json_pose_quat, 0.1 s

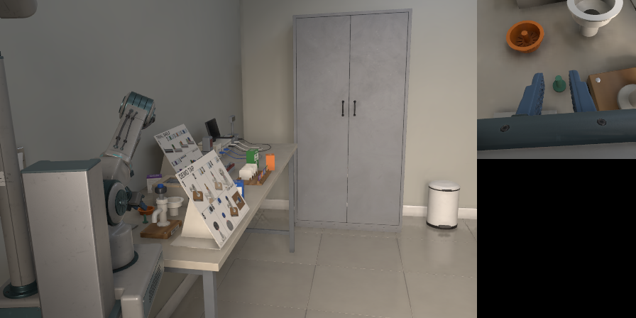R 694 49 77, 74 -28 -62, -36 -93 0, 30. Base. Camera -1038 -361 654, 97 1 -22, 0 -100 -4
{"arm": {"position": [0.694, 0.049, 0.077], "rotation": [0.081, 0.884, -0.162, 0.431], "gripper": 0.030}, "base": [0.000, 0.000, 0.000]}

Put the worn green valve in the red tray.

{"arm": {"position": [0.698, 0.048, 0.070]}}
